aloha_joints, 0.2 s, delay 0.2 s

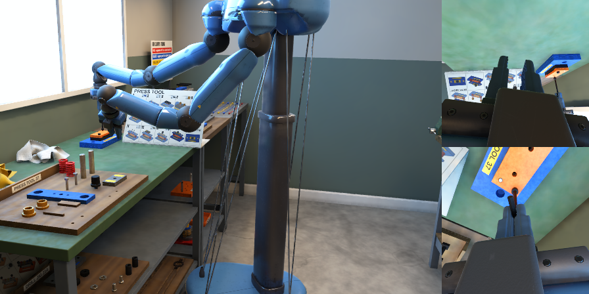R joints 42 56 44 0 -100 -145, 557 -646 999, 0 -1 -100, 97 22 0, 5. L joints -27 33 77 37 -99 92, 526 -163 991, -15 -59 -79, 84 -50 21, 22. Torso joints 712. Base. Camera 655 1598 1376, -31 -92 -24, -95 31 2
[-0.476, 0.581, 1.347, 0.643, -1.724, 1.607, 0.23, 0.733, 0.982, 0.762, -0.003, -1.739, -2.530, 0.06, 0.712, 0.000, 0.000, 0.000]

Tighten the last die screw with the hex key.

[-0.476, 0.582, 1.345, 0.643, -1.723, 1.607, 0.23, 0.731, 0.981, 0.761, -0.007, -1.739, -1.730, 0.00, 0.712, 0.000, 0.000, 0.000]
